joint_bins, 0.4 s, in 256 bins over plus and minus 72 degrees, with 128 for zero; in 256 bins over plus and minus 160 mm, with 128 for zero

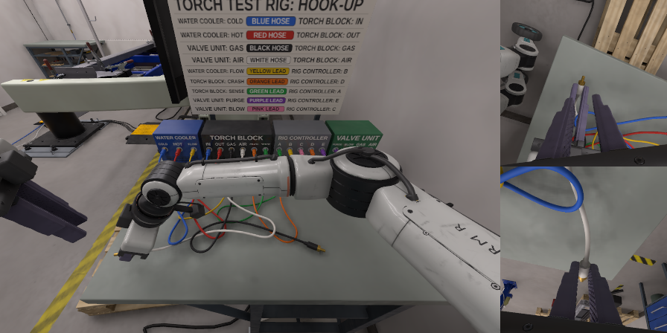R joints 83 -12 -95 77 90 -50 -10, 348 289 55, -7 57 -82, -99 -13 -1, 14. L joints 81 87 -59 127 106 -97 -14, 337 329 179, 10 -17 -98, 84 54 0, 27. Torso joints 369. Base. Head 1 41. Camera 154 1 487, 76 1 -65, 1 -100 0

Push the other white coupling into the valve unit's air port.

141 157 124 187 87 122 211 1 128 128 128 128 128 128 128 53 128 128 128 128 128 128
